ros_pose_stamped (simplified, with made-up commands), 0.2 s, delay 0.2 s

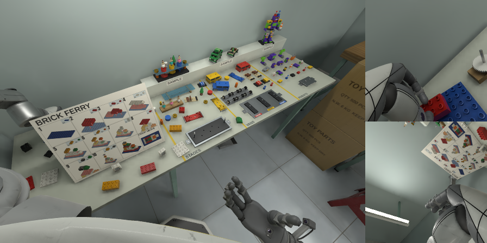R 228 -133 334, 12 28 95, 43 85 -31, 104, tips 9 -10 133, 25 112 135, 7 113 135, -11 113 131. L 493 696 39, 1 0 -100, -87 -49 -1, 6, tips 17 -35 123, 19 -66 123, 7 -47 72, -11 -45 65. Base. Camera 125 17 701, 59 11 -80, 19 -98 0
right_pose: {position: {x: 0.2280, y: -0.1327, z: 0.3345}, orientation: {x: -0.155, y: 0.028, z: -0.231, w: 0.960}}
right_gripper: {position: 0.1037}
right_thumb: {thumb_x: 0.0088, thumb_y: -0.0100, thumb_z: 0.1331}
right_index: {index_x: 0.0249, index_y: 0.1123, index_z: 0.1349}
right_middle: {middle_x: 0.0065, middle_y: 0.1127, middle_z: 0.1353}
right_ring: {ring_x: -0.0114, ring_y: 0.1131, ring_z: 0.1313}
left_pose: {position: {x: 0.4930, y: 0.6963, z: 0.0386}, orientation: {x: -0.862, y: 0.507, z: -0.005, w: 0.003}}
left_gripper: {position: 0.0057}
left_thumb: {thumb_x: 0.0170, thumb_y: -0.0346, thumb_z: 0.1227}
left_index: {index_x: 0.0186, index_y: -0.0655, index_z: 0.1230}
left_middle: {middle_x: 0.0065, middle_y: -0.0475, middle_z: 0.0722}
left_ring: {ring_x: -0.0106, ring_y: -0.0448, ring_z: 0.0646}
base: {forward: 0.0000, left: 0.0000, turn_left: 0.000}

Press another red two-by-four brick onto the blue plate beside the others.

right_pose: {position: {x: 0.2283, y: -0.1330, z: 0.3343}, orientation: {x: -0.154, y: 0.028, z: -0.231, w: 0.960}}
right_thumb: {thumb_x: 0.0088, thumb_y: -0.0099, thumb_z: 0.1331}
right_index: {index_x: 0.0249, index_y: 0.1122, index_z: 0.1349}
right_middle: {middle_x: 0.0065, middle_y: 0.1127, middle_z: 0.1354}
right_ring: {ring_x: -0.0114, ring_y: 0.1130, ring_z: 0.1314}
left_pose: {position: {x: 0.4932, y: 0.6968, z: 0.0293}, orientation: {x: -0.862, y: 0.507, z: -0.005, w: 0.004}}
left_gripper: {position: 0.0019}
left_thumb: {thumb_x: 0.0171, thumb_y: -0.0372, thumb_z: 0.1221}
left_index: {index_x: 0.0189, index_y: -0.0633, index_z: 0.1222}
left_middle: {middle_x: 0.0065, middle_y: -0.0475, middle_z: 0.0738}
left_ring: {ring_x: -0.0106, ring_y: -0.0449, ring_z: 0.0652}
base: {forward: 0.0002, left: 0.0001, turn_left: 0.000}
